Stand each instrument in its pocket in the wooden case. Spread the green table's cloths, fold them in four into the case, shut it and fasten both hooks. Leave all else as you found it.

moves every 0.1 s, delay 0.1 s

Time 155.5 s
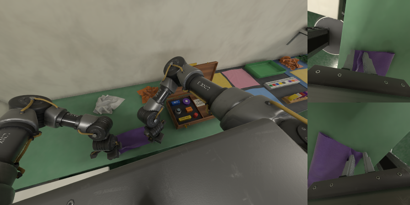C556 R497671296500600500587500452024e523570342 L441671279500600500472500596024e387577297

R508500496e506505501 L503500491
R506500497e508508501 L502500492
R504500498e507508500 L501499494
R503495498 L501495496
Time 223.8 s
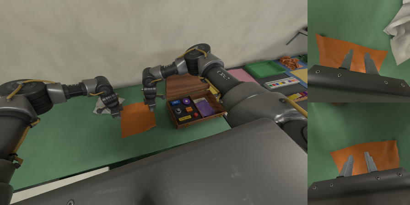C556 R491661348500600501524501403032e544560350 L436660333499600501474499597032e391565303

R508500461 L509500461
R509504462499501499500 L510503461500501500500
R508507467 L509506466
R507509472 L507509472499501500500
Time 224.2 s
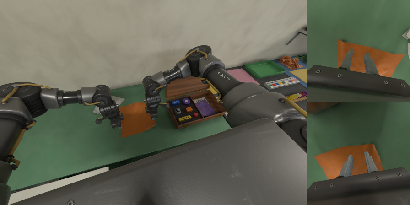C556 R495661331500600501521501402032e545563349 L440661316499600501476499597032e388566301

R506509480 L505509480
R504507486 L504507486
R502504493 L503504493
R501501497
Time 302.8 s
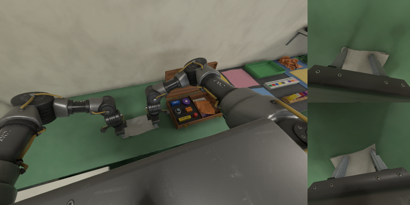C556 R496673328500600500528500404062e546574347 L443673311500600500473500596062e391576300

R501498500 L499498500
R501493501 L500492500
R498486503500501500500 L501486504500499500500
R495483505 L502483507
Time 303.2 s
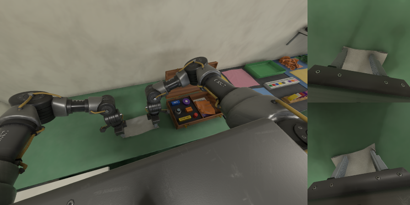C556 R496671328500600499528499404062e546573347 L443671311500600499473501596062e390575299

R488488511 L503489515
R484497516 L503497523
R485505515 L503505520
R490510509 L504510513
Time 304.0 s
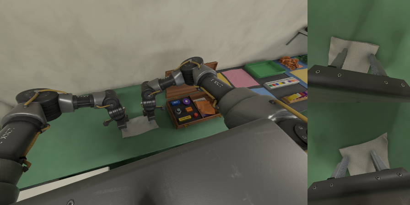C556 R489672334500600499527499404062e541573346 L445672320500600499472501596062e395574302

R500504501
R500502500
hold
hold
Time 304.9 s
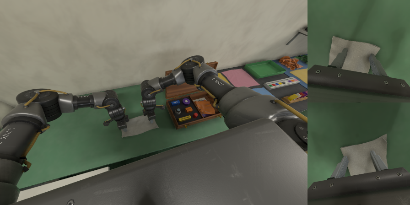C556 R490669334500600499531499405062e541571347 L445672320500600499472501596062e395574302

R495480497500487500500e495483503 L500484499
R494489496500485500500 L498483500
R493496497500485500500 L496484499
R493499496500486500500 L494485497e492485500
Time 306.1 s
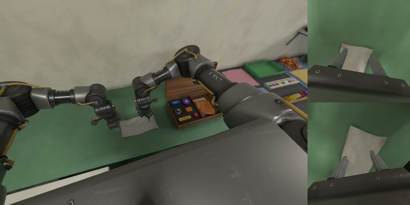C556 R482660330500600500579499439062e532561347 L436656315500600500472500596062e383563299

R493499496500485500500 L486495492e489483496
R493499496500486500500 L486495492e487486494
R493499496500486500500 L486495492e487493492
R493499496500486500500 L486495493e486494491
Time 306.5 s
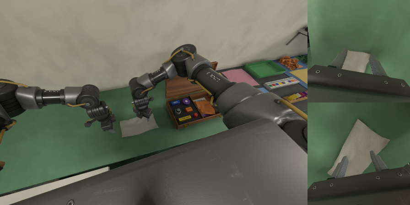C556 R479659329500600500590499457062e528560346 L430654312500600500472500596062e378558297

R493499496500486500500 L486495492
R493499497500485500500 L486495492
R493499496500485500500 L486494492
R493499496500486500500 L486494492
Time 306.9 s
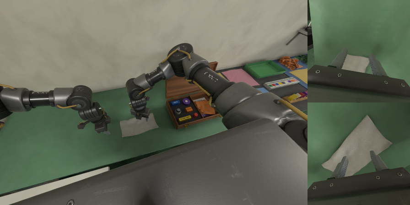C556 R476659327501600500597499477062e525559345 L424652309500600500472500596062e373555293

R493499496500486500500 L486495492
R493499496500485500500 L486495492
R493499496500485500500 L486495492
R493499496500486500500 L486495492
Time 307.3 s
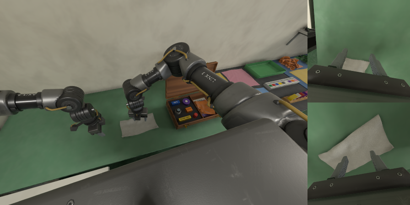C556 R473659326501600500600499499062e521557344 L418650305500600500472500596062e367554288

R493499497500487500500 L486495492
R494498497500488501500 L488495493
R495499497500489501500e494494498 L490496494
R496499498500491500500 L492497496
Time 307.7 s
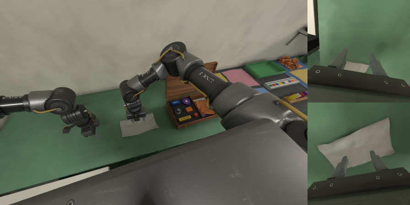C556 R470658324501600500598499518062e518556343 L412648302500600500472500596062e362552283

R497499499500494500500 L494497497
hold
R500500499
hold
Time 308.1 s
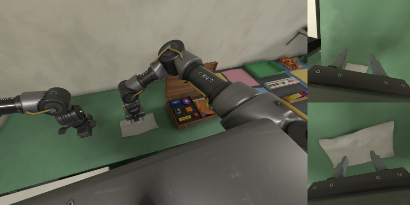C556 R469658324500600500596500528062e516554342 L410646301500600500472500596062e360551281

hold
R500505500500500500480
R500510500
R500515500
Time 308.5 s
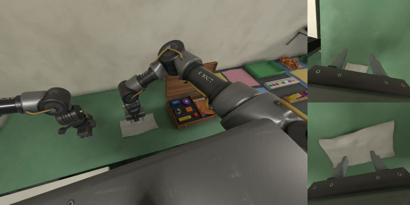C556 R468658323500600500596500528062e516555342 L410646301500600500472500596062e359551281

R500519500
R500521500
R500521499
R500517500
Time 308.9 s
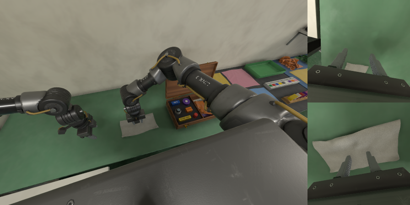C556 R468666323500600500596500528042e515561341 L410646301500600500472500596062e359551281

R500513500
R500509500
R500507500
hold
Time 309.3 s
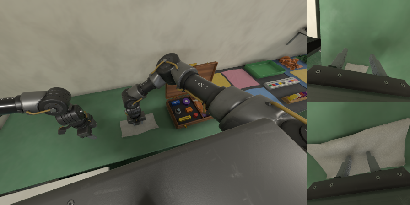C556 R468672323500600500596500528042e514566339 L410646301500600500472500596062e360551281

R500501500
hold
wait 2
R500501500501500500497
hold
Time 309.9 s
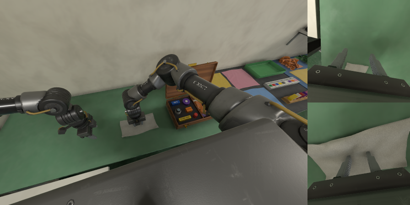C556 R468673324500600500596500528042e514566339 L410646301500600500472500596062e360551281

R501503499
R501503500500500500497
R501503500499500500497
R501503500500500500497
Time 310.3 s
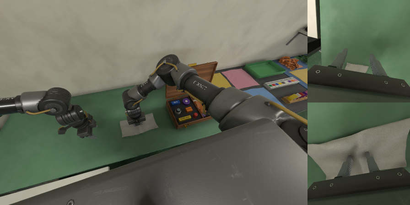C556 R468673324500600501596500528037e514567339 L410646301500600500472500596062e359551281

R501503500500500499497
R500503500500500499497
R500503500500500500497
R501503500500500500497
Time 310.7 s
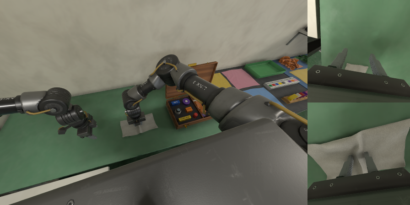C556 R468673324500600500596500528032e514567339 L410646301500600500472500596062e359551281

hold
R501503500500500500497
hold
R501503500500500500497
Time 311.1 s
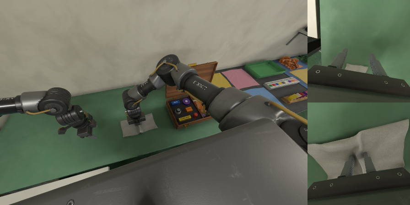C556 R468673324500600500596500528027e514567339 L410646301500600500472500596062e359551281

hold
R500503500500500500497
hold
R501503500500500499497
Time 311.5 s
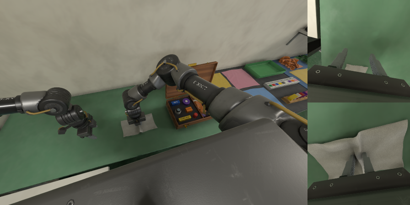C556 R468673324500600500596500528022e514567339 L410646301500600500472500596062e359551281

hold
R501503500500500500497
hold
R501503500500500500497
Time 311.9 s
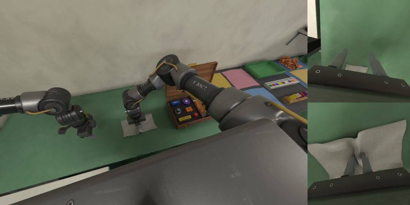C556 R468673324500600500596500528017e514567339 L410646301500600500472500596062e360551281

hold
R500503500500500500497
hold
R501503500500500500497
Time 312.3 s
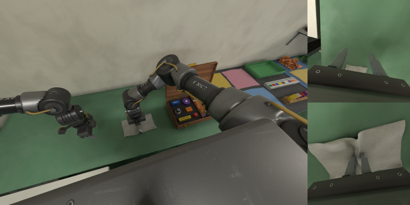C556 R468673324500600500596500528013e514567339 L410646301500600500472500596062e359551281

hold
R500503500500500500497
hold
hold
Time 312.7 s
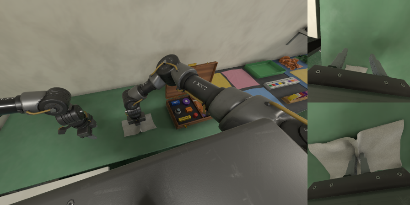C556 R468673324500600500596500528010e514567339 L410646301500600500472500596062e359551281

hold
R501503500500500500497
hold
R501503500500500499497
hold
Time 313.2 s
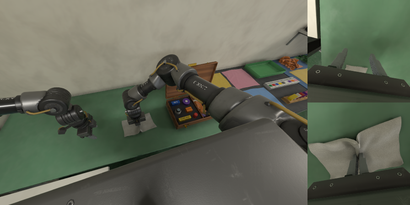C556 R468673323500600500596500528006e514567339 L410646301500600500472500596062e360551281

hold
hold
R501497500
R501492500
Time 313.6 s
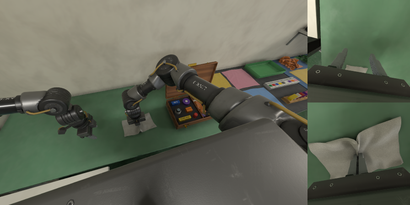C556 R468673323501600500596499528003e514567339 L410646301500600500472500596062e360551281

R500485501
R500479500
R501472500
R500468499
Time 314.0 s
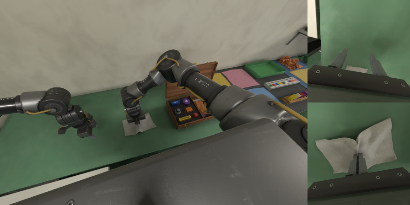C556 R468666323501600501596499528003e515562340 L410646301500600500472500596062e360551281

R501466500499499500500
R502466500
R505467501
R507468501500500500500e508473505
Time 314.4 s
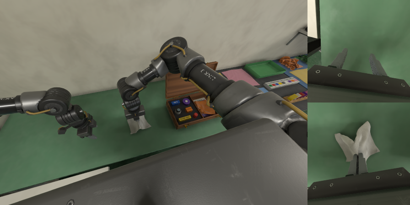C556 R469652323500600500596500528003e517552343 L410646301500600500472500596062e360551280

R510468501e511473505
R512468501e515474506
R514469502e516475505
R515470503e518475505
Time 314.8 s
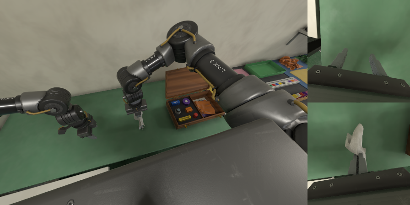C556 R473638324500600500596500528003e522541345 L410646301500600500472500596062e360551281

R515470502e518476504
R518472502e521477504
R531478506e532481506
R544486510e544486508
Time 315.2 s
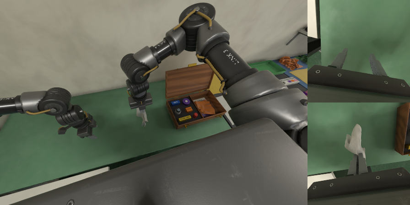C556 R481626325500600500596500528003e530531347 L410646301500600500472500596062e360551281

R552491512
R554491513
R554493513
R553494513
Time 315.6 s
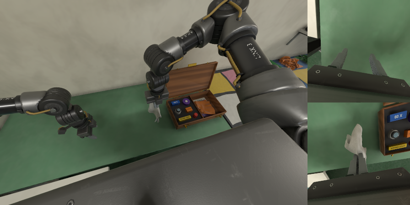C556 R502621330500600500596500528003e550526349 L410646301500600500472500596062e359551280

R553497514
R552499515e557497491
R553500516
R553500516
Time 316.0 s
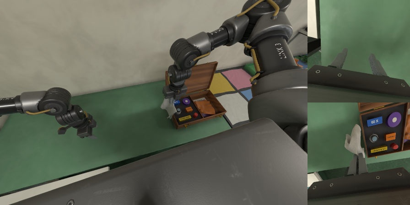C556 R525620336500600500596500528003e576525347 L410646301500600500472500596062e359551280

R553500515
R552499515
R552500515
R553500516e547505472
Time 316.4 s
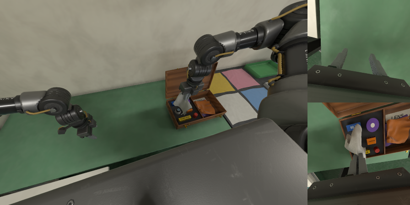C556 R547620343500600500596500529003e600527339 L410646301500600500472500596062e359551280

R552500516e543504471
R552500516e538506471
R552500517e534508472
R552500517e529508473
